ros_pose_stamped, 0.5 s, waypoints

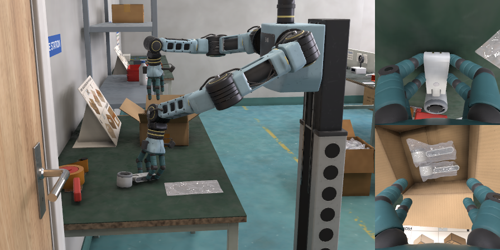R 516 -389 977, -4 -16 -99, 21 97 -16, 91, tips 19 -54 131, 19 53 131, -19 53 131, -19 -53 131. L 554 98 770, 19 13 -97, -56 83 0, 30, tips 18 22 130, 19 -25 131, -19 -25 131, -19 22 130. Base. Camera 540 1588 1328, -8 -97 -25, -100 8 -1
right_pose: {position: {x: 0.5162, y: -0.3895, z: 0.9767}, orientation: {x: -0.104, y: -0.991, z: 0.080, w: 0.012}}
right_gripper: {position: 0.0914}
right_thumb: {thumb_x: 0.0189, thumb_y: -0.0542, thumb_z: 0.1313}
right_index: {index_x: 0.0186, index_y: 0.0534, index_z: 0.1314}
right_middle: {middle_x: -0.0186, middle_y: 0.0533, middle_z: 0.1313}
right_ring: {ring_x: -0.0186, ring_y: -0.0534, ring_z: 0.1313}
left_pose: {position: {x: 0.5543, y: 0.0979, z: 0.7696}, orientation: {x: -0.293, y: 0.949, z: 0.034, w: 0.109}}
left_gripper: {position: 0.0305}
left_thumb: {thumb_x: 0.0181, thumb_y: 0.0220, thumb_z: 0.1299}
left_index: {index_x: 0.0186, index_y: -0.0246, index_z: 0.1308}
left_middle: {middle_x: -0.0186, middle_y: -0.0251, middle_z: 0.1311}
left_ring: {ring_x: -0.0186, ring_y: 0.0217, ring_z: 0.1304}
base: {forward: 0.0000, left: 0.0000, turn_left: 0.000}

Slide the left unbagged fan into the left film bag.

right_pose: {position: {x: 0.5384, y: -0.3930, z: 0.8683}, orientation: {x: -0.035, y: -0.995, z: 0.093, w: 0.003}}
right_gripper: {position: 0.0916}
right_thumb: {thumb_x: 0.0189, thumb_y: -0.0536, thumb_z: 0.1311}
right_index: {index_x: 0.0186, index_y: 0.0531, index_z: 0.1309}
right_middle: {middle_x: -0.0186, middle_y: 0.0530, middle_z: 0.1311}
right_ring: {ring_x: -0.0186, ring_y: -0.0531, ring_z: 0.1311}
left_pose: {position: {x: 0.5542, y: 0.0978, z: 0.7697}, orientation: {x: -0.293, y: 0.949, z: 0.035, w: 0.109}}
left_gripper: {position: 0.0155}
left_thumb: {thumb_x: 0.0181, thumb_y: -0.0087, thumb_z: 0.1150}
left_index: {index_x: 0.0186, index_y: 0.0214, index_z: 0.1019}
left_middle: {middle_x: -0.0186, middle_y: 0.0219, middle_z: 0.1004}
left_ring: {ring_x: -0.0186, ring_y: -0.0225, ring_z: 0.1014}
base: {forward: 0.0001, left: -0.0001, turn_left: 0.000}
